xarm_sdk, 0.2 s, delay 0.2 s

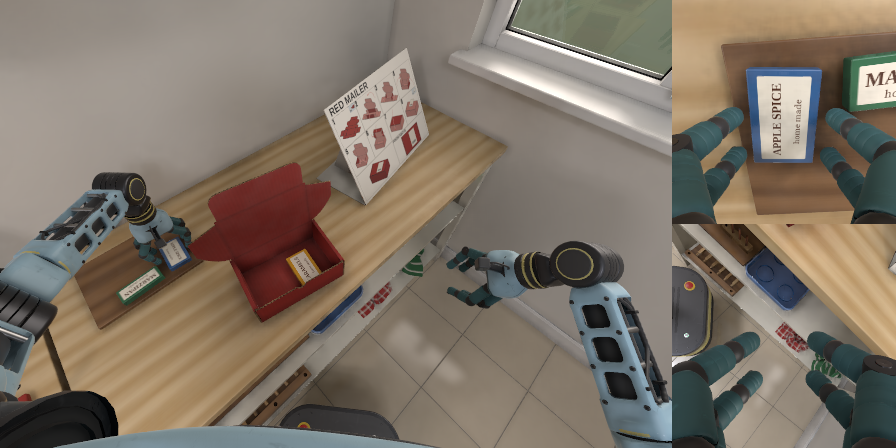R 418 -220 128, 24 50 -83, 96 0 28, 36, tips 19 -26 131, 19 26 131, -19 27 131, -19 -27 131. L 482 477 34, 0 0 -100, -70 71 0, 63, tips 19 40 131, 19 -40 131, -19 -40 131, -19 40 131. Base. Head 6 54. Camera 126 8 690, 58 6 -81, 10 -99 0
right.set_servo_cartesian([418.0, -219.7, 127.7, 161.6, -28.7, 98.8])
right.set_gripper_position(273)
right.move_thumb(18.7, -26.1, 131.0)
right.move_index(18.6, 26.0, 131.0)
right.move_middle(-18.6, 26.6, 131.5)
right.move_ring(-18.6, -26.5, 131.4)
left.set_servo_cartesian([482.3, 477.1, 33.9, 179.9, 0.0, -135.2])
left.set_gripper_position(483)
left.move_thumb(18.6, 40.2, 130.8)
left.move_index(18.6, -39.5, 131.2)
left.move_middle(-18.6, -40.1, 131.2)
left.move_ring(-18.6, 39.6, 131.1)
base.move(0.0, 0.0, 0.0)
head.move(5.8, 53.9)

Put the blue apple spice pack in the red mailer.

right.set_servo_cartesian([418.1, -219.5, 127.7, 161.6, -28.7, 98.8])
right.set_gripper_position(276)
right.move_thumb(18.7, -25.7, 130.8)
right.move_index(18.6, 26.0, 130.7)
right.move_middle(-18.6, 26.5, 131.5)
right.move_ring(-18.6, -26.4, 131.4)
left.set_servo_cartesian([482.3, 477.2, 24.3, 179.9, 0.2, -135.3])
left.set_gripper_position(489)
left.move_thumb(18.6, 40.5, 130.8)
left.move_index(18.6, -40.2, 131.1)
left.move_middle(-18.6, -40.7, 131.2)
left.move_ring(-18.6, 39.9, 131.0)
base.move(0.0, 0.1, 0.0)
